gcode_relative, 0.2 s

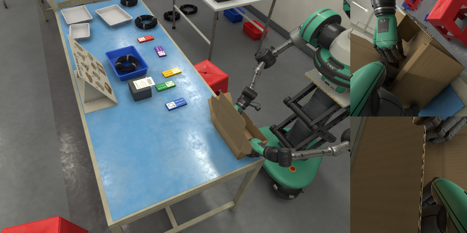R 618 -68 767, 55 -28 -79, 49 87 3, 0, tips 13 41 124, 17 53 124, 3 52 125, -12 50 121, -27 50 109. L 599 125 780, 28 -24 -93, 6 97 -24, 20, tips 17 -33 123, 21 -68 125, 5 -68 125, -13 -76 121, -28 -68 109. Base. Camera 1191 566 1794, -26 -59 -76, -92 39 1

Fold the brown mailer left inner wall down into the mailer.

T2 G91 G1 X0.2 Y0.3 Z-0.7 A-0.4 B0.1 C-0.2 S0.9
T2 M100 (thumb) 0.2 -4.5 -1.0
T2 M100 (index) 0.1 1.8 -0.6
T2 M100 (middle) 0.0 2.2 -1.0
T2 M100 (little) 0.0 1.2 0.0
